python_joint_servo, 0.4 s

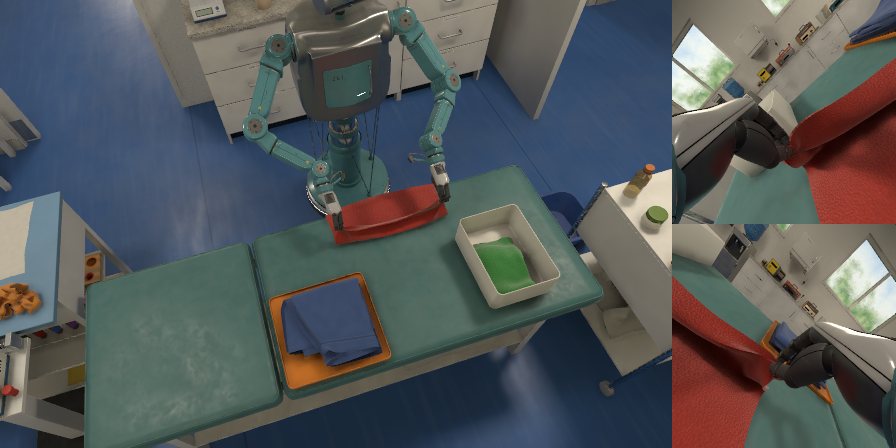R joints 65 38 -93 85 -6 -48 97, 625 -202 787, 39 0 -92, 92 0 39, 0, tips 25 46 122, 21 61 126, 4 51 123. L joints 42 32 -54 84 -6 -44 64, 633 210 790, 39 0 -92, -92 -1 -39, 0, tips 10 -43 122, 17 -58 125, 4 -57 125. Torso joints 292. Base. Camera 1550 -379 2253, -54 10 -84, 28 96 -7
right.servo_j([1.142, 0.658, -1.629, 1.488, -0.111, -0.838, 1.691])
right.gripper.move(0.000)
right.move_thumb(0.025, 0.046, 0.122)
right.move_index(0.021, 0.061, 0.126)
right.move_middle(0.004, 0.051, 0.123)
left.servo_j([0.735, 0.557, -0.943, 1.458, -0.104, -0.769, 1.125])
left.gripper.move(0.000)
left.move_thumb(0.010, -0.043, 0.122)
left.move_index(0.017, -0.058, 0.125)
left.move_middle(0.004, -0.057, 0.125)
torso.move(0.292)
base.move(0.000, 0.000, 0.000)

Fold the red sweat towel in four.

right.servo_j([1.034, 0.711, -1.626, 1.607, -0.375, -0.943, 1.847])
right.move_thumb(0.020, 0.068, 0.110)
right.move_index(0.019, 0.035, 0.115)
right.move_middle(0.004, 0.046, 0.120)
left.servo_j([0.567, 0.601, -0.901, 1.595, -0.393, -0.760, 1.309])
left.move_thumb(0.019, -0.067, 0.110)
left.move_index(0.020, -0.037, 0.116)
left.move_middle(0.005, -0.048, 0.120)
